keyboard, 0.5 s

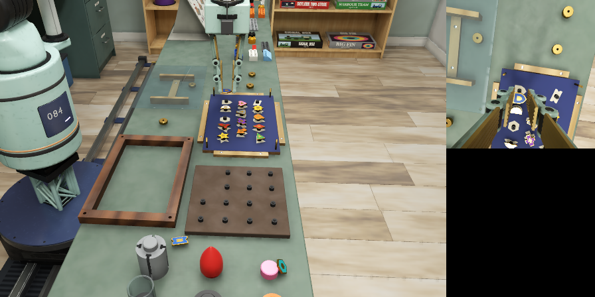R 12 517 1025, 0 100 -2, 100 0 -3, 27. Base. Camera 589, 0 60 80, 100 0 0

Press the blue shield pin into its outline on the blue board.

> f10 w3 e1 x27
